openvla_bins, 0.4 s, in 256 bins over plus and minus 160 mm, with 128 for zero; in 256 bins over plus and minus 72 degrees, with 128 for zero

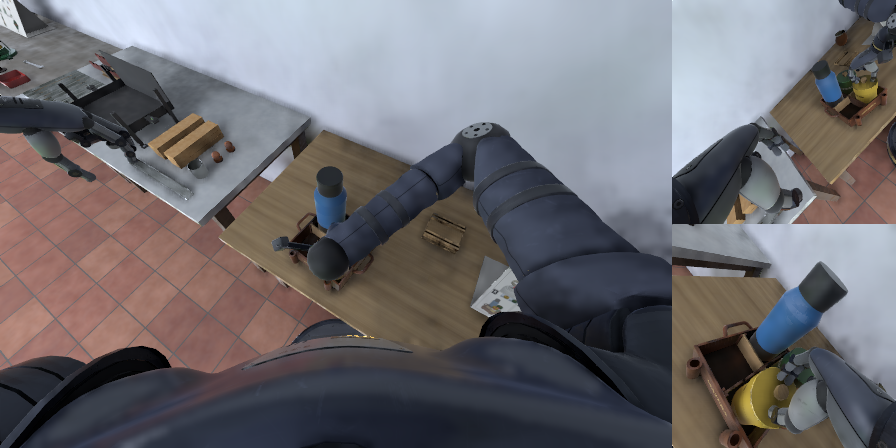R 0 70 604, 2 52 85, 23 -83 50, 37, tips 15 20 125, 23 72 125, 7 72 125, -10 40 65, -21 39 58. L -422 -111 416, 1 50 87, -71 61 -35, 56, tips 15 -11 125, 24 -82 125, 6 -82 125, -10 -40 66, -21 -40 59. Base. Head -5 60. Camera 705, 0 -50 -87

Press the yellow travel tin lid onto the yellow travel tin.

128 129 129 128 128 128 124 128 126 128 129 133 128 128 132 128 128 128 129 128 128 128 128 128 128 128 128 128 149 128 128 128 128 128 128 128 128 128 128 128 128 128 128 128 128 128 128 128 128
